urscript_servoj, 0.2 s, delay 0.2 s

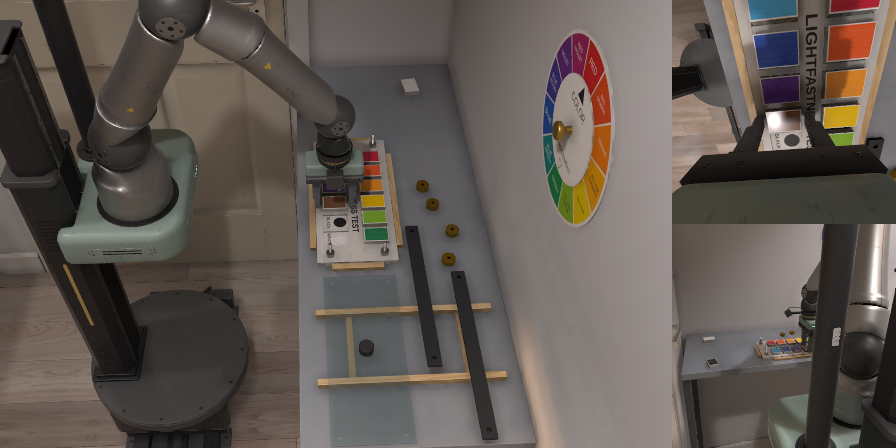R joints 34 24 35 125 -23 36 -73, 441 -28 27, 0 0 -100, 100 0 0, 58. Torso joints 456. Base. Camera 406 -1027 1103, 3 66 -75, 100 -4 0
servoj([0.5929, 0.4258, 0.6026, 2.1875, -0.4013, 0.6363, -1.2766])
rq_move(121)
set_torso([0.456])
set_base([0.000, 0.000, 0.0000])

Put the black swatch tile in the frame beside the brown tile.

servoj([0.6099, 0.3275, 0.6800, 2.1628, -0.3006, 0.7432, -1.3140])
rq_move(114)
